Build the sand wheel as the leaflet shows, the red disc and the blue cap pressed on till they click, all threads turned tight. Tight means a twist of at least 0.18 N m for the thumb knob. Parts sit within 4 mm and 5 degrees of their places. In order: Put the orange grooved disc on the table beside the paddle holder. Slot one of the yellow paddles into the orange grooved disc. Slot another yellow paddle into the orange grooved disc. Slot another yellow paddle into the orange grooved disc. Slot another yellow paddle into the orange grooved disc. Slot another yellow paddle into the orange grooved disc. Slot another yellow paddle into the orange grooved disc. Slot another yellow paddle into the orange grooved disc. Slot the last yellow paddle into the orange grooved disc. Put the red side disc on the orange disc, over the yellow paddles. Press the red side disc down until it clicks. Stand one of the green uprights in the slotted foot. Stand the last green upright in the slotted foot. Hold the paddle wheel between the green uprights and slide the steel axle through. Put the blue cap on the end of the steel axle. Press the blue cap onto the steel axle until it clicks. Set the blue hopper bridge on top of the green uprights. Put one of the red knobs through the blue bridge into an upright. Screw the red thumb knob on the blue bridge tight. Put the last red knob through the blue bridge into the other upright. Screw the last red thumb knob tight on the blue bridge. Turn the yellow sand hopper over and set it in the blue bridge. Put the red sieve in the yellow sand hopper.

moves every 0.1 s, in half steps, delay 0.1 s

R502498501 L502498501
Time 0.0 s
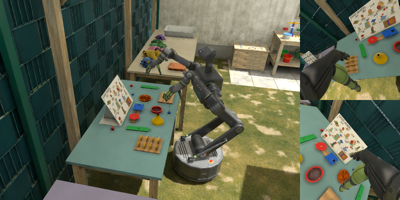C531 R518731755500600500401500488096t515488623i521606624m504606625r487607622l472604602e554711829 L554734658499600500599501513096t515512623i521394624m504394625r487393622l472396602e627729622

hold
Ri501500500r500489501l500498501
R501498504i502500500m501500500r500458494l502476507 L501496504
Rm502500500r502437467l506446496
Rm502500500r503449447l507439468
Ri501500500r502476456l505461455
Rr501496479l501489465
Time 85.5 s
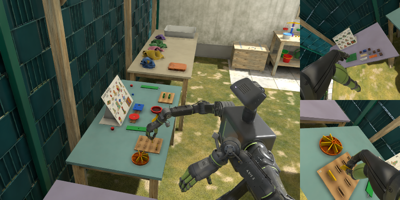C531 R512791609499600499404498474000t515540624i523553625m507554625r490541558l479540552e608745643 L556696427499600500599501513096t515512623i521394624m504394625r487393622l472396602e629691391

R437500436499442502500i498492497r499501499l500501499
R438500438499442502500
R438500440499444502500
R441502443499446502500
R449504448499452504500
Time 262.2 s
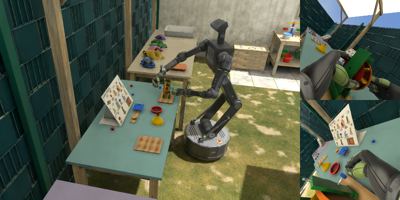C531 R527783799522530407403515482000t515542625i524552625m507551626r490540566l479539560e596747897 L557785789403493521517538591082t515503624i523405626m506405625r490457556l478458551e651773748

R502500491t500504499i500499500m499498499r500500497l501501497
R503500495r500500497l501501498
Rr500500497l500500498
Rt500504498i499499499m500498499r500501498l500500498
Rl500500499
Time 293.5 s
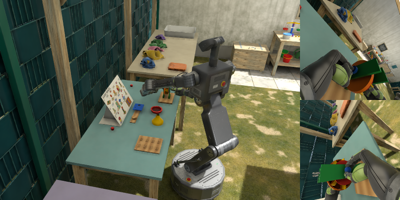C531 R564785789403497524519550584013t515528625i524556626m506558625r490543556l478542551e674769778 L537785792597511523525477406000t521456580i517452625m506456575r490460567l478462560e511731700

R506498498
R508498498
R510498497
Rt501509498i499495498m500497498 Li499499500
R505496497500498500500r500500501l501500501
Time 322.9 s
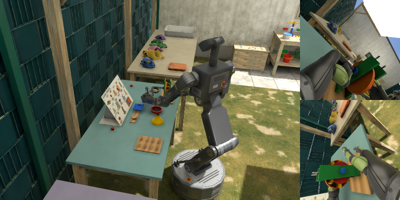C531 R572785786402501519517550585036t567592583i527639601m505648608r483623615l462595604e682764782 L538786792596496527528507404000t521456580i518452625m506456575r490460567l478462560e538766697

Rt494506496m500503496r500512489l501511492
R500498500500502500500t498501501l501507494
R492496502506506498500t500500501l501505495 L503498497
R483494505514514496500l500504496
R467492509525524491500l500502498e430522479 L503498497
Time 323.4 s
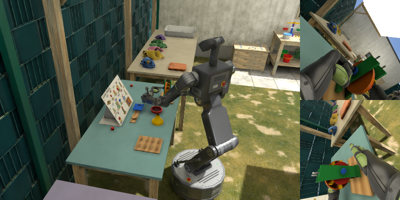C531 R571785787403501522520548586030t557603574i527643597m504653602r483645598l460621587e680765782 L538786792596497527528507404000t521456580i518452625m506456575r490460567l478462560e538766697

R456492512534534487500e405524470
R448490514540538485500t498501500e390520459
R444490517540540487500
R448490516534536489500
R456490512528530490500t500499500 L504496499
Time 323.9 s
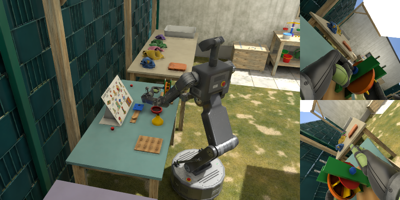C531 R558783792415499553552515584029t556604574i527643597m504653602r483645598l460623585e656770772 L538786791596496527528507404000t521456580i518452625m506456575r490460567l478462560e538766697

R465494509519520493500t501500500
R473496507510510497500t499500500
R483498505t499500500
R490498503t499500500
R496498501 L504498499
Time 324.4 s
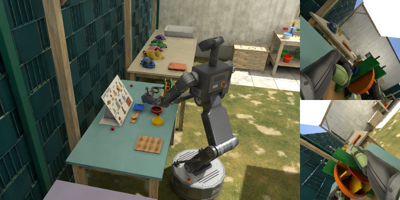C531 R550782795422495563563502578029t555604574i527643597m504653602r483645598l460623585e640769765 L538786791596496527528507404000t521456580i518452625m506456575r490460567l478462560e538766697

L506498498
R498498501 L510498497
R496496501 L512498499
R496496499 L512498499i499500500
R496496499 L514498498
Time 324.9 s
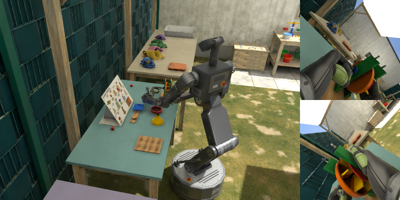C531 R548782795422496563563502578029t555604574i527643597m504653602r483645598l460623585e638769764 L539786791596496528528507404000t521456580i518451625m506456575r490460567l478462560e539767696

R494494500 L518500497i500502499
R492494500 L520500497
R492494500 L522500498
Li500503499
R492494502 L522502498i500505499
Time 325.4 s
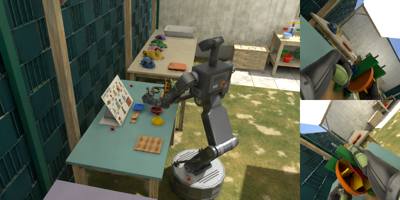C531 R548782795422496563563502578029t555604574i527643597m504653602r483645598l460623585e638768764 L539786791596496529529507405000t521456580i516447626m506456575r490460567l478462560e539768694

Li501506498
L522502498498504501500i501505498
Li501508498
L520502499i501506498
Li501507498
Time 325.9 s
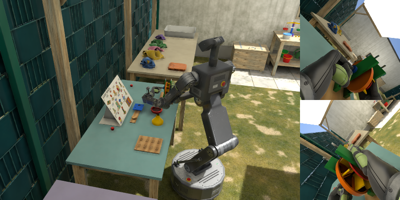C531 R548782795422496563563502578029t555604574i527643597m504653602r483645598l460623585e638768764 L539786791596496529529506405000t521456580i517449626m506456575r490460567l478462560e539768694

Li501509497
Li501508497
Li502510496
hold
Li501506498
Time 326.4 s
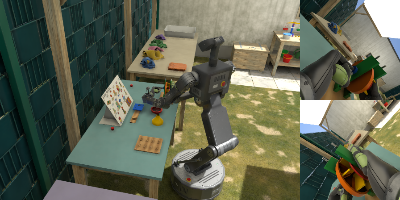C531 R548782795422496563563502578029t555604574i527643597m504653602r483645598l460623585e638768764 L539786791596496529529506405000t521456580i517453624m506456575r490460567l478462560e539768694

Li501506498
R492492500
L524500498
R490492501 L526500497
R488492501 L528502497
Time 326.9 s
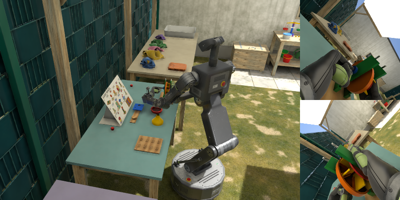C531 R548782795422496563563502578029t555604574i527643597m504653602r483645598l460623585e638769764 L539786791596496529530506405000t521456580i517452625m506456575r490460567l478462560e539768694

R488490501 L532502496
R485488500 L536502496
L538504496i501508497e518512499
R484490502m500500501 L536504496i501509497
R482488503e478488502 L539504498i501510496
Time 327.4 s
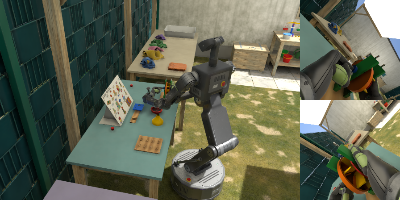C531 R547781794422496563563502578029t555604574i527643597m504653602r483645598l460623585e638768764 L540786791595496530530506405000t521456580i517450625m506456575r490460567l478462560e540769693

Li502511496
Rm500501499 L539506498
R482490503m500501499 Li502512496
Li502513495
R484490502m500499501 L535504499i502514495
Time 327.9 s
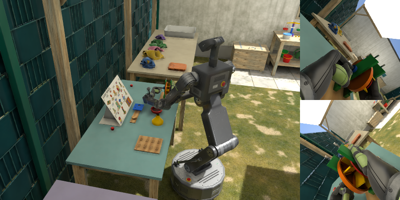C531 R547781794423497563563502577030t555604574i527643597m504655601r483645598l460623585e637768764 L540786791595496531531506405000t521456580i516447626m506456575r490460567l478462560e541770693

R486492504m500498502 L531504500i503515494
R490494503 L525504500
R495496503m500500499 L519502501i503516494
R499496502m500500499 L513498501
R502498501 L504496499i500514494
